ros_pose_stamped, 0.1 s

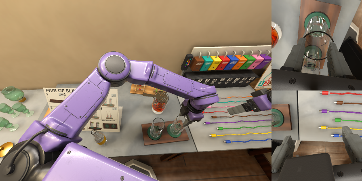R 504 -337 1118, 21 15 -97, 57 -82 0, 94. L 428 -133 1012, 0 0 -100, -90 -44 -1, 42. Base. Head 20 51. Camera 122 26 1536, 59 21 -78, 34 -94 0
right_pose: {position: {x: 0.5042, y: -0.3374, z: 1.1181}, orientation: {x: -0.946, y: -0.297, z: -0.126, w: 0.040}}
right_gripper: {position: 0.0940}
left_pose: {position: {x: 0.4278, y: -0.1328, z: 1.0118}, orientation: {x: -0.849, y: 0.528, z: -0.001, w: 0.003}}
left_gripper: {position: 0.0423}
base: {forward: 0.0000, left: 0.0000, turn_left: 0.000}
head: {pan: 0.348, tilt: 0.889}

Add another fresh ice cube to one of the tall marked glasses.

right_pose: {position: {x: 0.5040, y: -0.3375, z: 1.1182}, orientation: {x: -0.946, y: -0.297, z: -0.126, w: 0.040}}
left_pose: {position: {x: 0.4402, y: -0.1238, z: 1.0338}, orientation: {x: -0.864, y: 0.504, z: 0.001, w: 0.001}}
base: {forward: 0.0001, left: 0.0000, turn_left: 0.000}
head: {pan: 0.346, tilt: 0.889}
